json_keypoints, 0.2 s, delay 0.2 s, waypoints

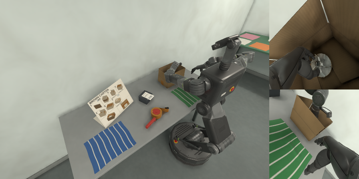R 331 -251 955, 0 0 -100, 94 34 0, 96, tips 15 -12 123, 21 106 124, 5 107 125, -12 107 122, -28 105 102. L 564 -74 860, -19 0 -98, -98 -1 19, 25, tips 15 -19 124, 15 -75 125, 6 -43 74, -10 -41 65, -21 -39 59. Base. Camera -389 914 1876, 67 -33 -67, -50 -86 -8
{"right": {"points": [330.9, -251.0, 1074.6, 276.2, -270.7, 954.7, 385.3, -231.4, 954.5], "thumb": [15.1, -12.2, 123.0], "index": [20.8, 106.3, 124.0], "middle": [4.5, 107.0, 125.3], "ring": [-12.4, 106.9, 121.7], "little": [-28.0, 104.9, 101.7]}, "left": {"points": [586.6, -74.3, 978.0, 542.0, -73.9, 864.4, 585.9, -73.6, 855.9], "thumb": [15.0, -19.2, 124.0], "index": [15.2, -74.6, 125.2], "middle": [6.1, -43.3, 73.7], "ring": [-9.6, -40.8, 64.9], "little": [-21.4, -39.3, 58.9]}, "base": [0.0, 0.0, 0.000]}

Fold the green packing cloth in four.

{"right": {"points": [331.0, -250.9, 1074.6, 276.3, -270.7, 954.7, 385.5, -231.4, 954.6], "thumb": [15.9, -12.8, 122.8], "index": [20.7, 106.3, 124.1], "middle": [4.4, 106.8, 125.3], "ring": [-12.4, 106.8, 121.1], "little": [-28.6, 105.9, 101.3]}, "left": {"points": [586.7, -74.4, 1028.0, 542.1, -73.8, 914.4, 585.7, -73.6, 905.9], "thumb": [14.8, -19.3, 124.0], "index": [15.1, -74.5, 125.0], "middle": [6.1, -43.5, 72.9], "ring": [-9.6, -39.8, 66.2], "little": [-20.9, -39.3, 58.6]}}
